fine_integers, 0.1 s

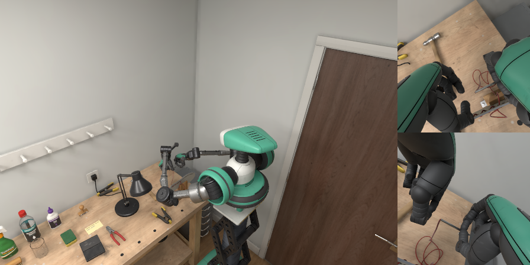R 499 31 246, 17 17 -97, 98 -1 17, 0, tips 18 38 106, 19 51 108, 6 45 63, -10 42 56, -22 41 51. L 493 101 245, -42 -17 -89, -90 0 43, 6, tips 18 -32 106, 18 -62 108, 7 -44 74, -10 -40 66, -21 -39 59. Base. Camera -566 968 1406, 58 -62 -52, -72 -70 3
49856,3133,24556,22003,22015,3787,0,1767,3811,10591,1950,5081,10796,633,4494,6282,-1033,4211,5644,-2177,4142,5132,49334,10077,24512,19487,-18686,-2612,623,1773,-3165,10629,1813,-6212,10827,661,-4366,7366,-969,-4047,6620,-2138,-3885,5945,0,0,0

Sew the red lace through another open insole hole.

49853,3130,24553,22004,22014,3786,0,1960,5389,9619,2234,3576,9686,633,4496,6272,-1007,4198,5652,-2124,4096,5162,49333,9329,24469,19409,-18774,-2639,658,1774,-3107,10630,1813,-6209,10820,661,-4371,7382,-970,-4053,6635,-2092,-3908,5950,-14,13,0
